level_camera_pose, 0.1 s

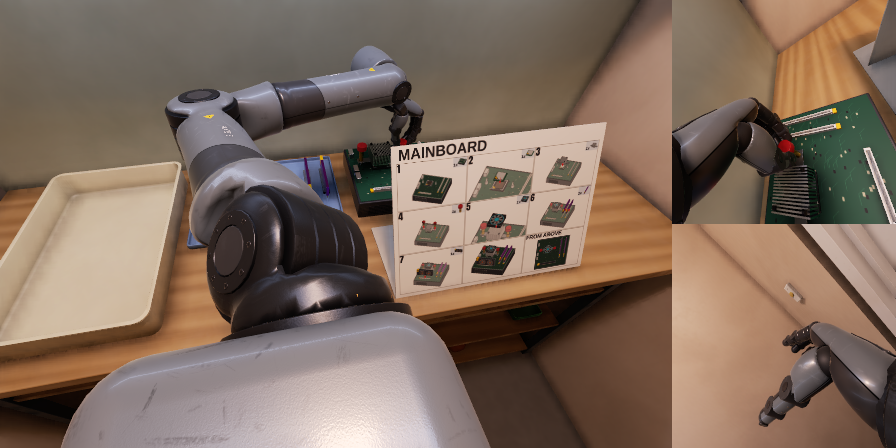R 511 175 -279, 66 4 75, 75 -8 -65, 96, tips 17 -13 122, 29 106 124, 6 107 125, -18 107 121. L 169 460 679, 0 100 0, -84 0 -55, 16, tips 17 -30 124, 25 -62 125, 6 -63 124, -14 -42 56. Head 79 49. Camera 580, 0 75 66, 100 0 0
R628544180566504575575492435096t500500500i500500500m500500500r500500500 L542615420500600500416500445016t500500500i500500500m500500500r500500500 E500500

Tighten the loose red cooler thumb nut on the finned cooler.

L542615420500600500402500481001t502481494i499512496m500507497 E499500
